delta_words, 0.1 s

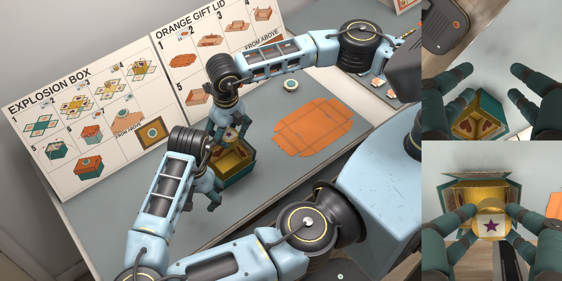R -22 884 676, 1 100 0, 81 -1 58, 32, tips 19 -25 130, 19 24 131, -19 24 131, -19 -25 131. L -97 891 496, 0 100 1, -99 0 16, 43, tips 19 29 131, 19 -29 131, -19 -29 131, -19 29 131. Base. Camera 1870, -6 80 60, 100 8 0

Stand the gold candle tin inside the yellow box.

R left 12 down 9 near 24 tipaway 0 close 15t500505499i500491498m500492498r500507498 L right 0 open 1t500500500i500499500m500499500r500501500 B500500500
